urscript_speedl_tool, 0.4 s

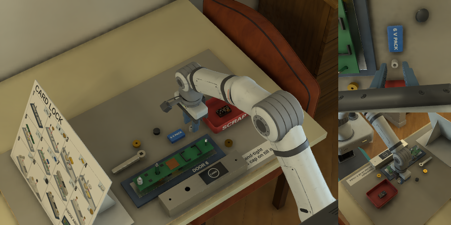R 24 1427 1066, 1 100 0, -58 1 81, 32. Camera 2261, -3 79 62, 100 3 0

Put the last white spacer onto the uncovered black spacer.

speedl(in_tool([0.002, 0.001, 0.043, 0.01, 0.00, 0.00]), a=5)
rq_move(231)
